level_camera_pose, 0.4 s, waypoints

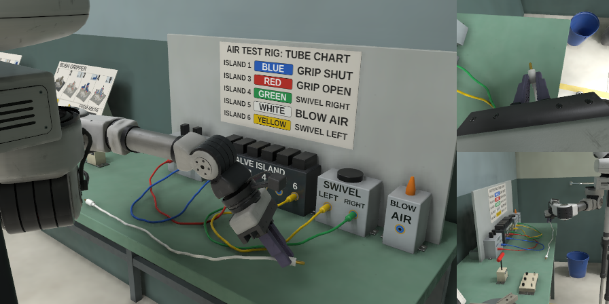R 100 446 707, 57 80 -18, -31 1 -95, 13. Base. Camera 521, 0 33 95, 100 1 0
R525612427557580482469501405013 B500500500

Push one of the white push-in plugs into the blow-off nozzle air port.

R544603416560580506508501400000
